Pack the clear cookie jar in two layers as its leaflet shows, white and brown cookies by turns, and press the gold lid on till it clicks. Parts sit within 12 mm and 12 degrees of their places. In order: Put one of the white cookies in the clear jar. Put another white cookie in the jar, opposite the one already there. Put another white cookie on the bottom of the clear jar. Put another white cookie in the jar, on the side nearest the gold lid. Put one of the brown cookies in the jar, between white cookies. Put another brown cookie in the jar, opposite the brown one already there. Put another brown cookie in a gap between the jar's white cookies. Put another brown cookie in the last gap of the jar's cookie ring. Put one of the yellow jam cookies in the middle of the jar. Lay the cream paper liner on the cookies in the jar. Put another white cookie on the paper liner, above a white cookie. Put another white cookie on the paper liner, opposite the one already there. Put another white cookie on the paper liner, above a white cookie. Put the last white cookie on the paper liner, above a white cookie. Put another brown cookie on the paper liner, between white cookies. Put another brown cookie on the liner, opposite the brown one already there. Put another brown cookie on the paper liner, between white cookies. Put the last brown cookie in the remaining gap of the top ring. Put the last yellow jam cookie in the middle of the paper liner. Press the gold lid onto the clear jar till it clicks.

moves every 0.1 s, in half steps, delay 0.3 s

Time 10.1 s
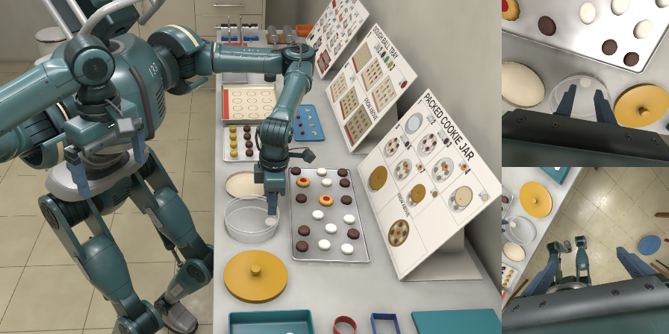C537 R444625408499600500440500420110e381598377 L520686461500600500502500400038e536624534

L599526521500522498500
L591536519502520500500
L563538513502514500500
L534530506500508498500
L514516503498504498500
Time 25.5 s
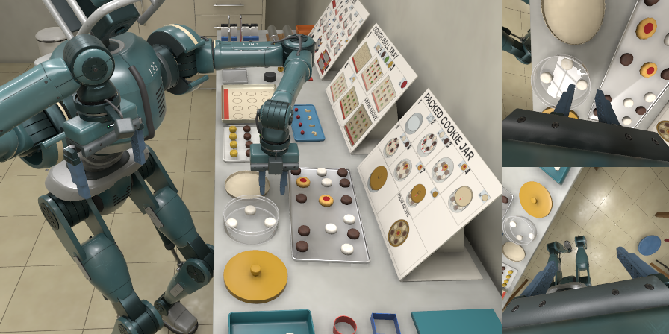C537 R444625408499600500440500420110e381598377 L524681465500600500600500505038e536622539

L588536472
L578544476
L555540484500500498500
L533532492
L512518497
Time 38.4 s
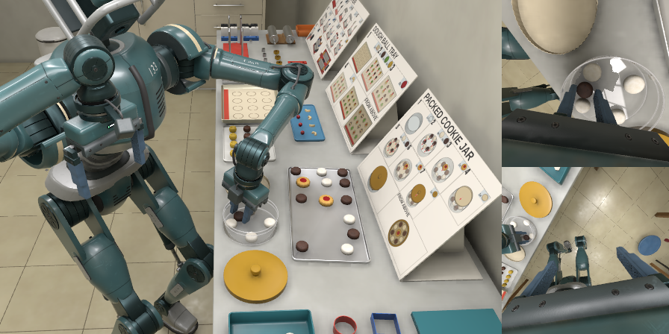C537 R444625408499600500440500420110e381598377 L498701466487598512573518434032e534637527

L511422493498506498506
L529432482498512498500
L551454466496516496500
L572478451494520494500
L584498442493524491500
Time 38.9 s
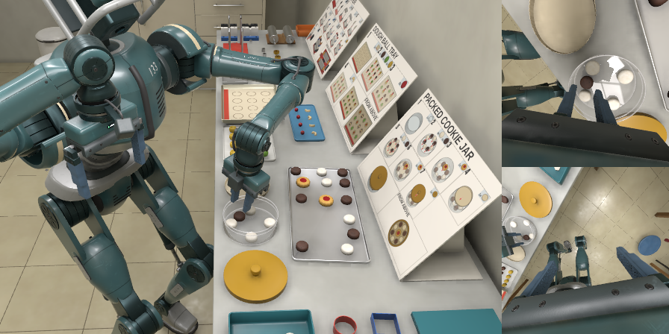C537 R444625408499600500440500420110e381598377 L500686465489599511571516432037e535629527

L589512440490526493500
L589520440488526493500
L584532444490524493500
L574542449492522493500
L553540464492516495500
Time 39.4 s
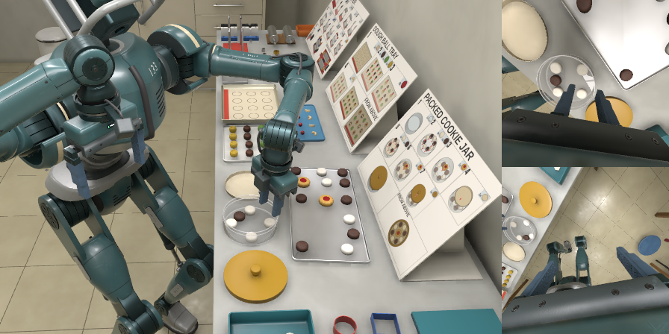C537 R444625408499600500440500420110e381598377 L521683450496600506556508417038e533628520

L532532480494510496500
L515518491
hold
hold
hold
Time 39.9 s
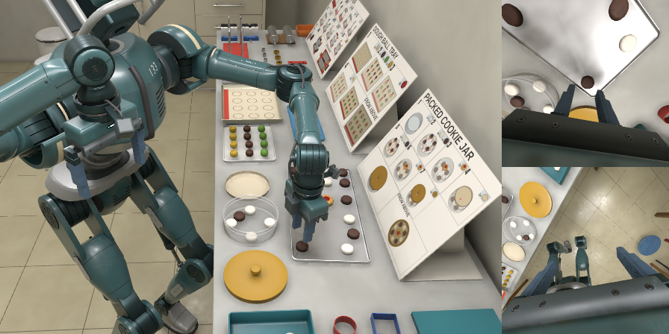C537 R444625408499600500440500420110e381598377 L536692441501600501543501410038e531632515

hold
hold
L500510500
L498520500
L498530500500500502500
L500534500
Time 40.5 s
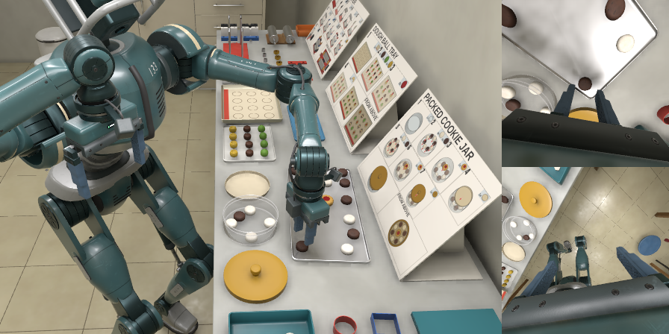C537 R444625408499600500440500420110e381598377 L536693441501600501543500410038e531632515

L500530500
L498520500
L500508500
hold
L500500500500500500490
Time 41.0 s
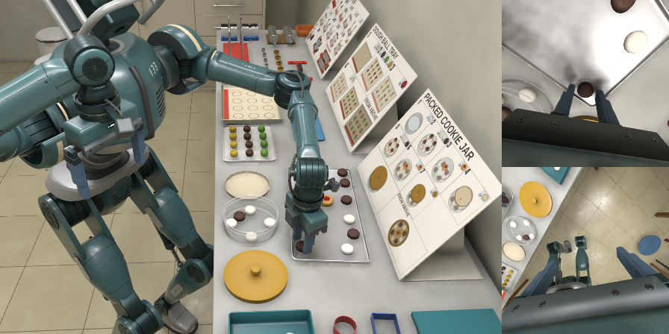C537 R444625408499600500440500420110e381598377 L536701441500600501543501410038e531636514

L500500500
hold
L500500500500500500497
hold
hold
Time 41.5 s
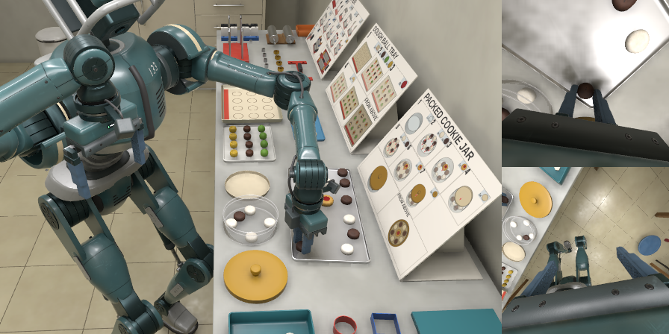C537 R444625408499600500440500420110e381598377 L536701441500600501543501410029e531636514

L500500500500500500496
L500500500500500500509
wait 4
L500486500
L498470500500498500500
L490448503496492498500
L475432508494484496500
L461426517492476495500
L448434526490472493500
L443458538490474493500
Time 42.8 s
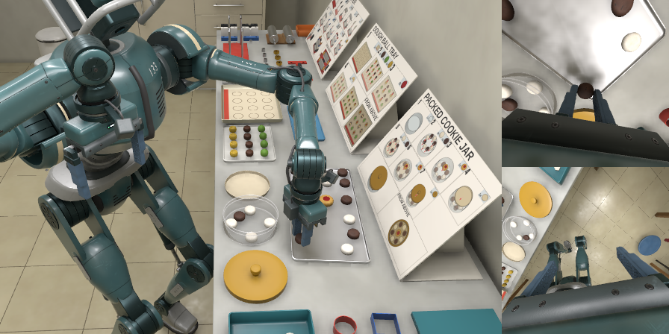C537 R444625408499600500440500420110e381598377 L533691441502600498549497413029e532631517

L442484546490474493500
L443512542492476493500
L446532530494480496500
L458536519496484498500
L475528512498490498500
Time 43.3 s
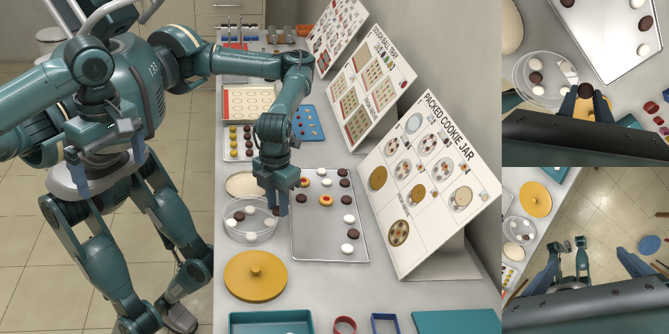C537 R444625408499600500440500420110e381598377 L518682451511599490568485428029e535628528

L490514505
L496504502
hold
hold
L500512500
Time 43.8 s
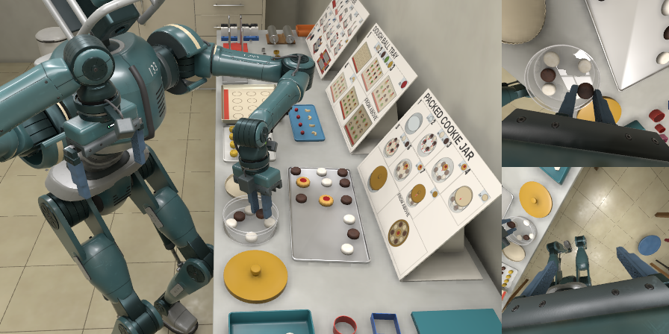C537 R444625408499600500440500420110e381598377 L512688454513599489573483434029e535631528

L500526498
L500538498
L500542498
L502538498
L502530498
L502522498
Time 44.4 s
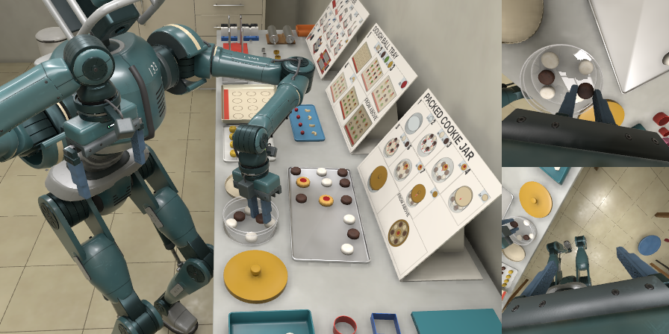C537 R444625408499600500440500420110e381598377 L512694454513599490573483434029e534634528

L500516498498500500510
L500510498498500500503
L500504500500500500500
hold
hold
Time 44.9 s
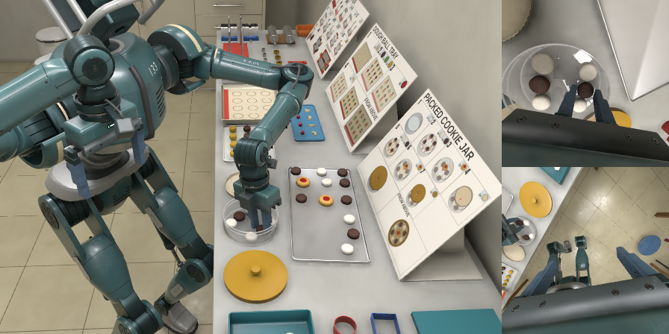C537 R444625408499600500440500420110e381598377 L512701453513598489573482434039e534637528

hold
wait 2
L500484500
L500464500
L502442500500504500500
L504432504502510500506
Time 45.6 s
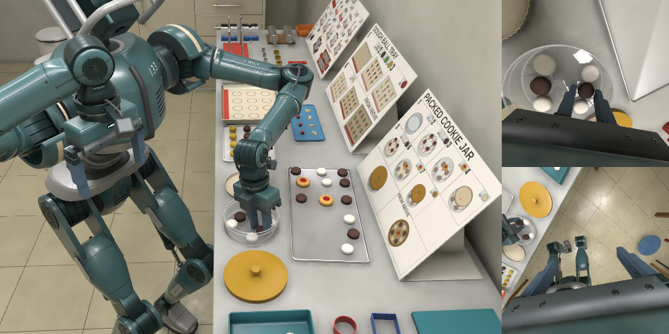C537 R444625408499600500440500420110e381598377 L512700453513598489573483434032e534637528

L513438515504520502500
L522452526504530504500
L532470534506534504500
L535488539506536504500
L535498539506536504500
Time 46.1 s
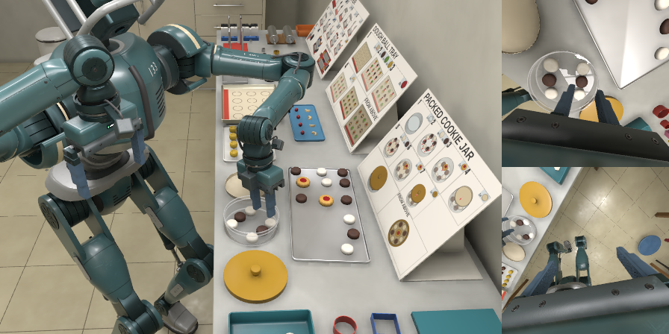C537 R444625407499600500440500420110e381598377 L515684456510599489563485424038e535629533

L535502539506536502500
L535504539506536502500
L533506539506536502500
L533508539508536503500
L535512539508536501500
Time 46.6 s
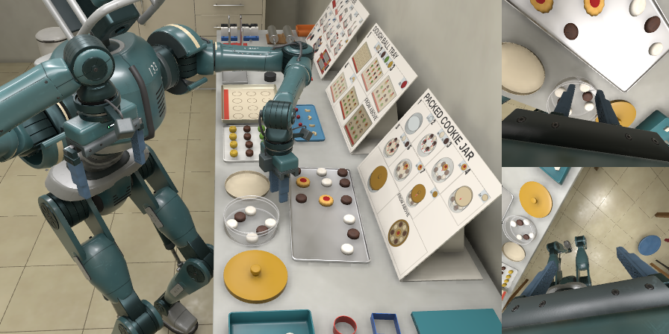C537 R444625408499600500440500420110e381598377 L524683467504600492533491406038e536628545

L535516539506536500500
L535520541506536500500
L533526539506536500500
L532530534506534500500
L522528526504524498500
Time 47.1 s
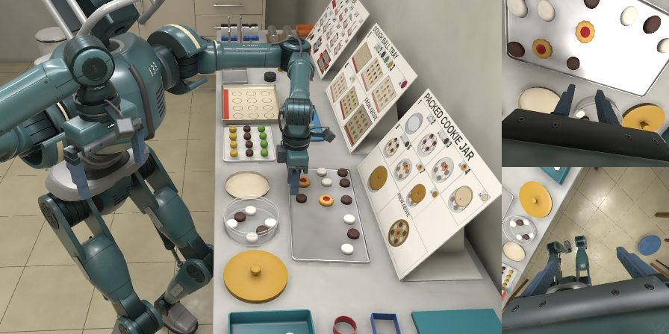C537 R444625408499600500440500420110e381598377 L534686478500600497500497400038e534629554

L515522515504516498500
L508512507
hold
hold
hold
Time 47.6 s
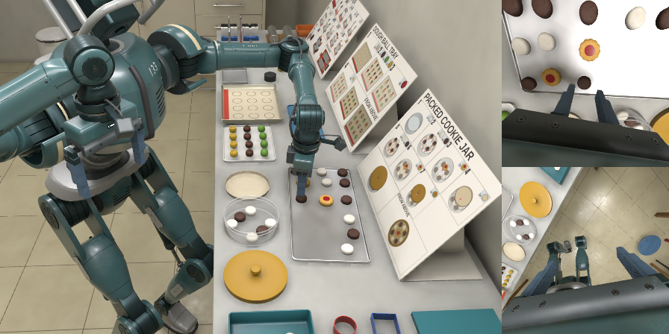C537 R444625408499600500440500420110e381598377 L539693484501600501479501402038e534631558

L500508500
L500518502
L500530502498500500500
L500536502
L500530502
L500518500
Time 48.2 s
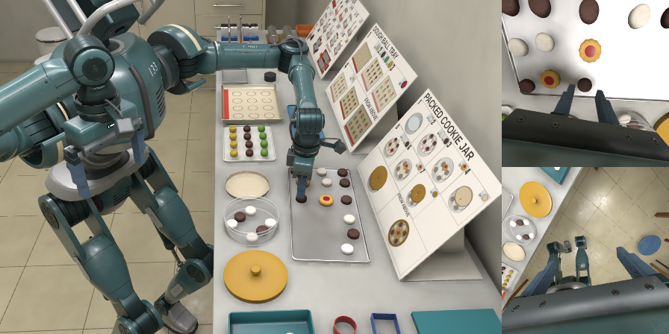C537 R444625408499600500440500420110e381598377 L539697484501600501479501402038e533632558

L500508498
hold
L500500500
L500500500500500500490
hold
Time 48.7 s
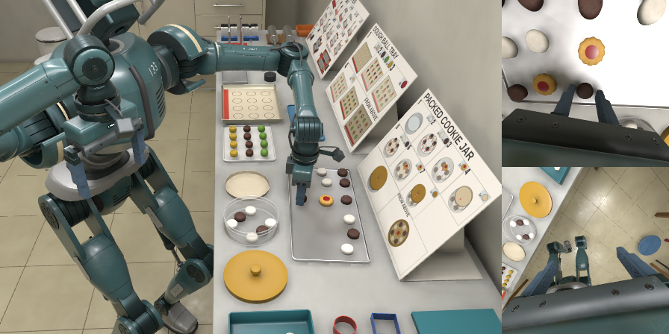C537 R444625408499600500440500420110e381598377 L539701484501600500479500402038e533634558

hold
L500500500500500500497
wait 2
L500484500500500500496
L498466500500502500508
L487448491504512500500
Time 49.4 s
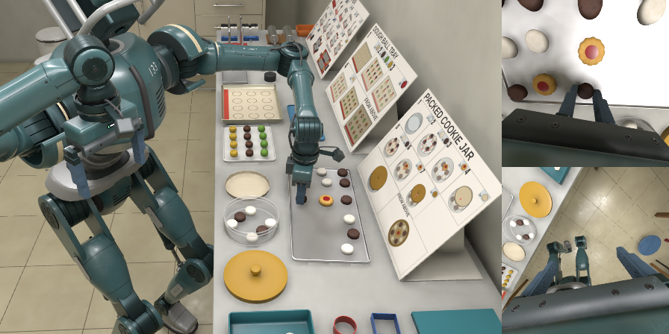C537 R444625408499600500440500420110e381598377 L539701484501600500479500402029e533634558

L469440482508522499500
L452448470510530497500
L441462462510534497500
L435472457512534497500
L433482455512534495500
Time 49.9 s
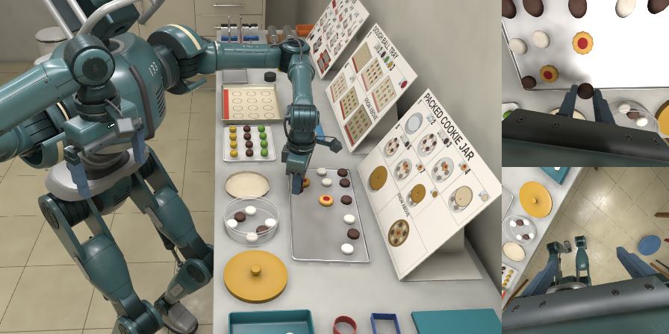C537 R444625408499600500440500420110e381598377 L533688481502600505465505406029e535630553

L433494455510532495500
L437504457506530494500
L454514469504522496500
L473520482504514498500
L486516493
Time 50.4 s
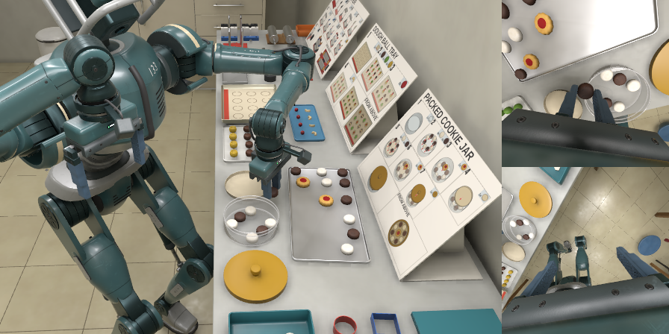C537 R444625407499600500440500420110e381598377 L515685468510599513439516423029e535628532

hold
L500500500
hold
hold
hold
L500512498
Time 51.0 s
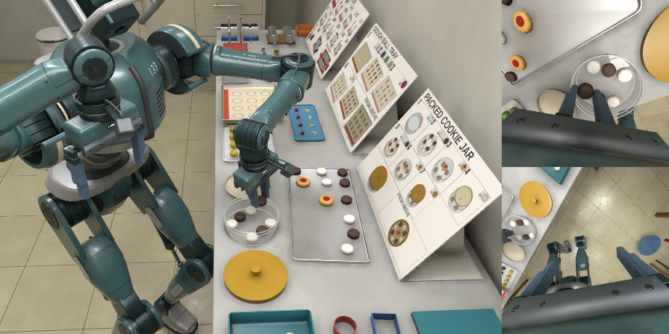C537 R444625408499600500440500420110e381598377 L511688466512598514434518427029e535629527

L500526498500500498500
L502536500
L502542500
L502538502498500500500
L502530502
L502522502
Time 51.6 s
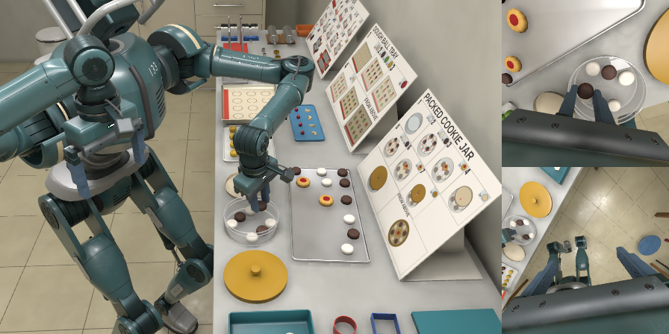C537 R444625407499600500440500420110e381598377 L512694466512598514434519427029e534633526

L500516502500500500510
L500510500500500500503
hold
hold
hold
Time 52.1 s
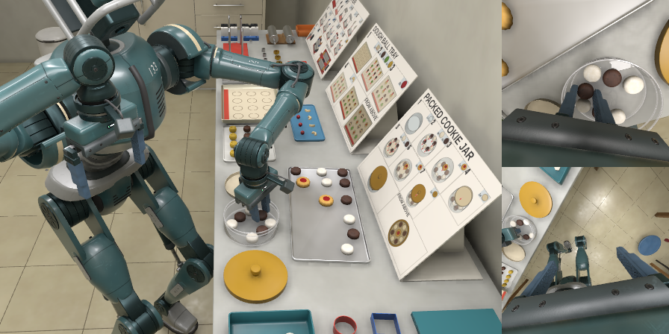C537 R444625408499600500440500420110e381598377 L512700466512598513434518427034e534636527

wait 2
L500482500
L502462500
L504434498
L512418497500498502506
L537426491498496504500
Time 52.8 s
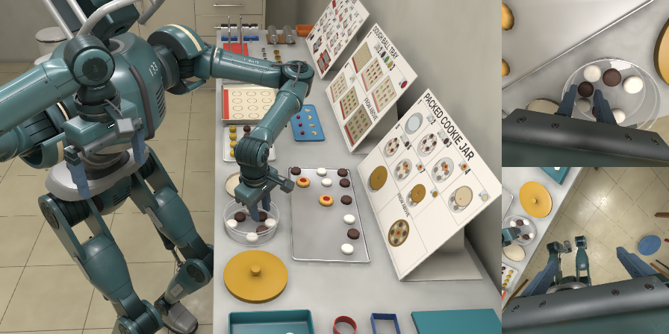C537 R444625408499600500440500420110e381598377 L512697466513598513434518427032e534634527

L565450483496496504500
L588474476494494506500
L600492473494494506500
L604502474494494506500
L604510472494494506500
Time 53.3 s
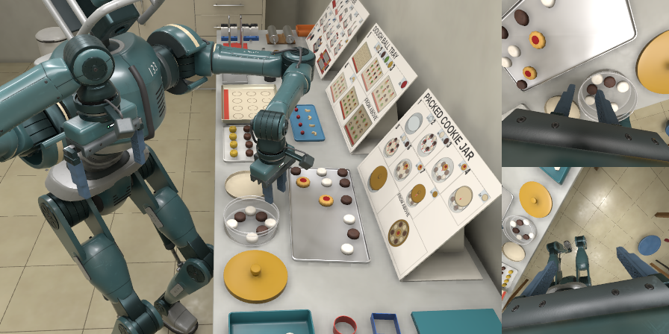C537 R444625408499600500440500420110e381598377 L525680463509599510436513424038e535626530

L604518472492494503500
L602526471492494503500
L596536475494494504500
L586544476494494502500
L561544482496496502500
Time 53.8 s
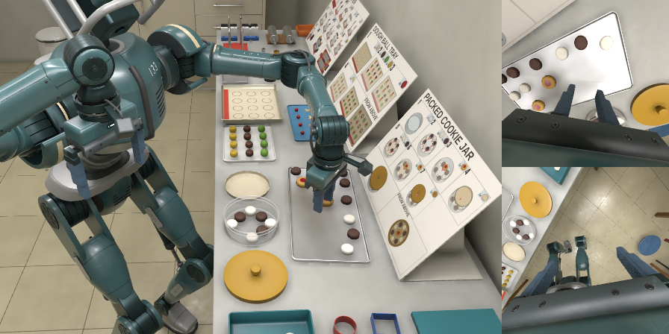C537 R444625408499600500440500420110e381598377 L554684455502600504441505420038e534629526

L535534491498498500500
L516518495
hold
hold
hold
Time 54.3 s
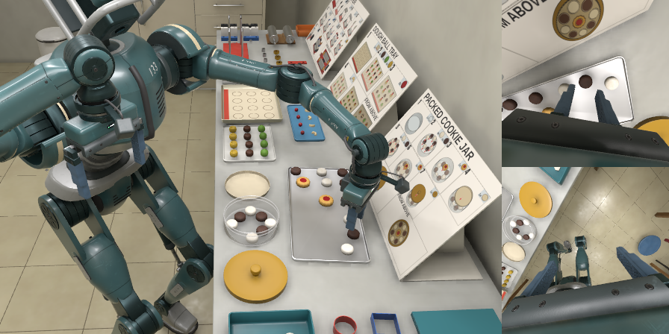C537 R444625408499600500440500420110e381598377 L568693452500600501443501418038e532633516

L500510498498500500500
L500522498
L500532500
L500536500
L500532500
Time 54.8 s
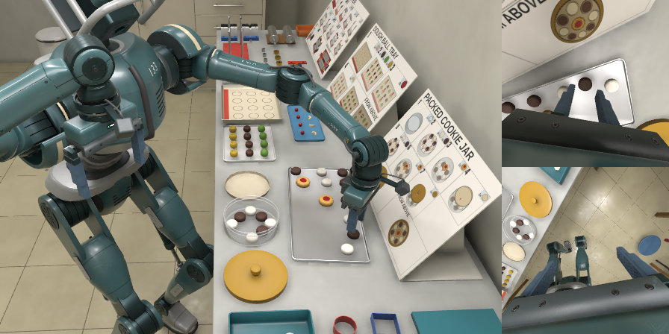C537 R444625408499600500440500420110e381598377 L569695452500600500443501418038e532634516

L500520500
hold
L500502498
L500500498500500500490
hold
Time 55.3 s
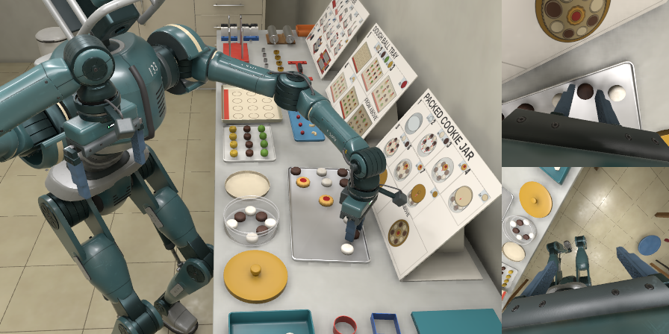C537 R444625408499600500440500420110e381598377 L569701452500600501443501418038e531637516

hold
hold
L500500500498500500497
hold
L500500502500500500496
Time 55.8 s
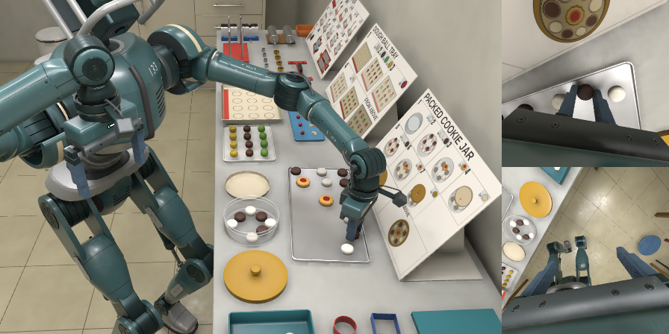C537 R444625408499600500440500420110e381598377 L569702451500600501443501418029e531637515

L498500500502500500509
hold
hold
hold
hold
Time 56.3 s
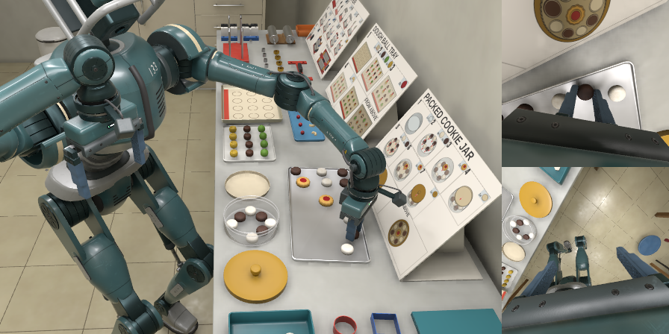C537 R444625408499600500440500420110e381598377 L569702451500600501443501418029e531637515

L500484500
L496464500498500500500
L478444500498502502500
L454434503498504504500
L426440503496504504500
L404456503494504504500
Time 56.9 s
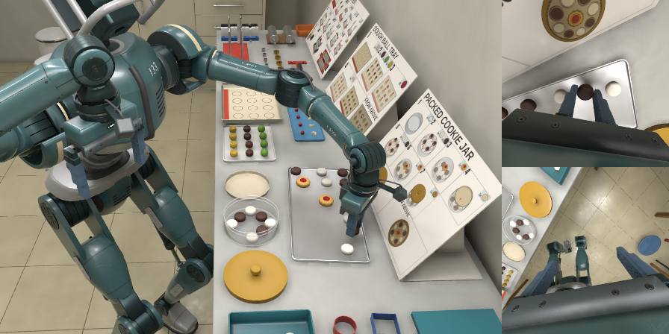C537 R444625408499600500440500420110e381598377 L566694451500600499443500418029e532634518

L391472504494506506500
L389480504495506508500
L389486504495506508500
L387490504493506508500
L387496504493506508500
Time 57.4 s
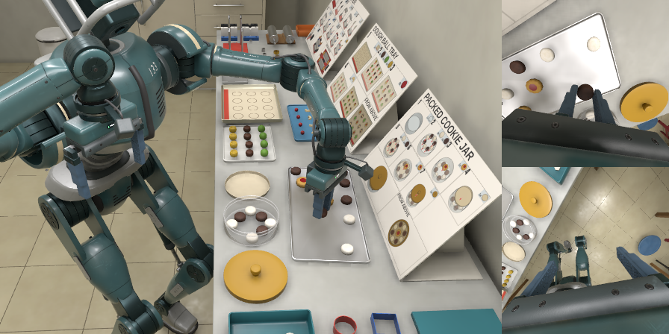C537 R444625408499600500440500420110e381598377 L541683452497600494439494421029e535631530

L387502504495506508500
L392514502496506506500
L402524501496504506500
L428528501
L458526501498502504500
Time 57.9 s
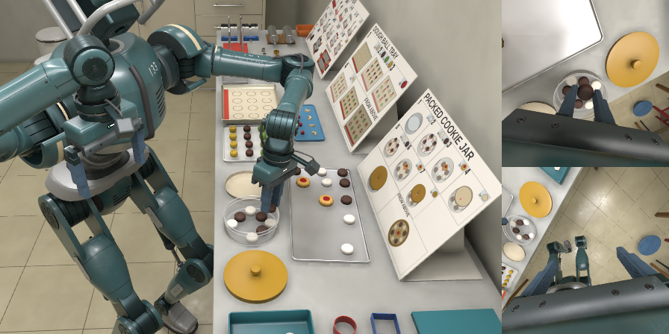C537 R444625408499600500440500420110e381598377 L511683453492599489435486425029e535633531

L480516501
hold
hold
hold
L502512500
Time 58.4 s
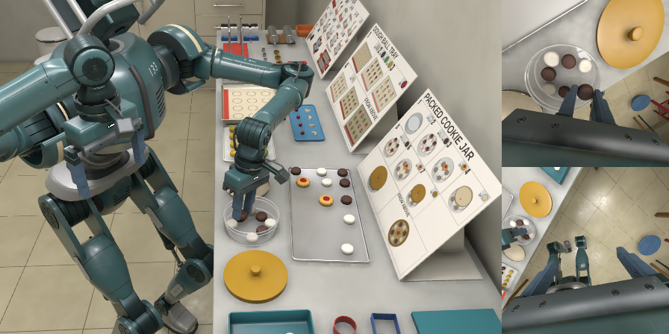C537 R444625408499600500440500420110e381598377 L500688453489599488434483426029e534637529

L502524498500502498500
L500538498
L498544498
L498540498
L498530498
L498522498
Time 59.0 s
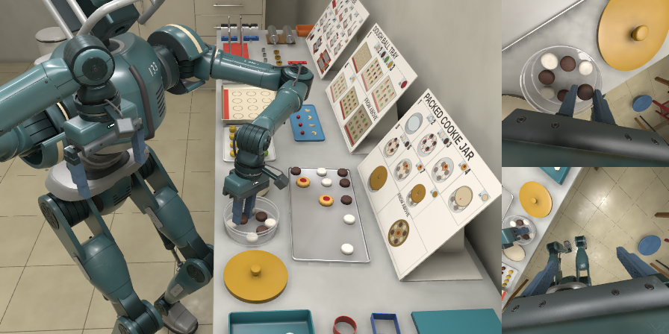C537 R444625408499600500440500420110e381598377 L500694453489599488434484427029e534640528

L498516498500500500510
L500510500500500500503
L500502500
hold
hold
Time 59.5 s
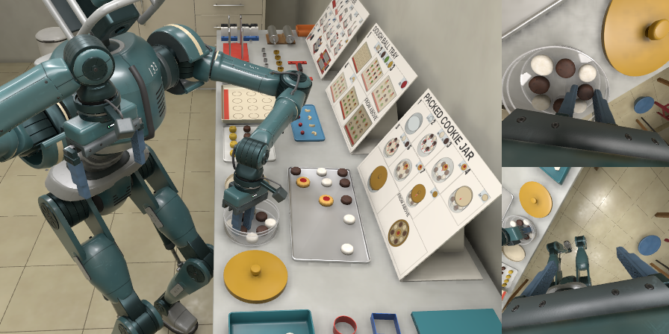C537 R444625408499600500440500420110e381598377 L499701452489599488434484427034e533643528

hold
L500500500
hold
hold
hold
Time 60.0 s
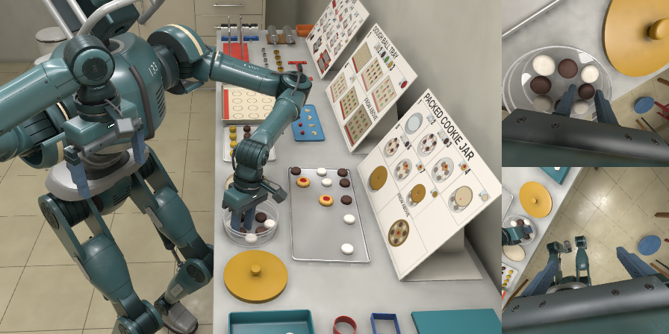C537 R444625408499600500440500420110e381598377 L499701452490599488434484427032e533643528

hold
L500486500
L502468500
L504442502500498500500
L508424505500496500516
L525428514502490498500
L548444526504486498500
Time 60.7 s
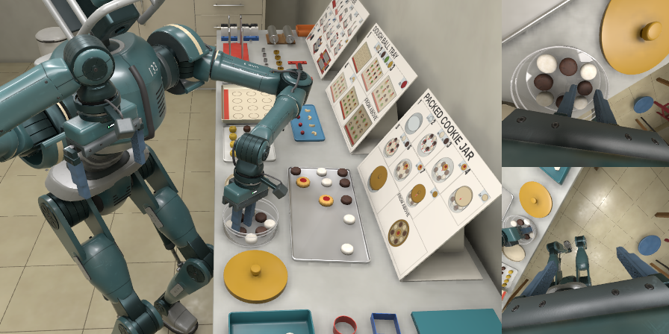C537 R444625408499600500440500420110e381598377 L500694452490599488434484427032e534640528

L570466535506482496500
L585484542506478496500
L589498547506478496500
L591504549506478496500
L591510549508476497500
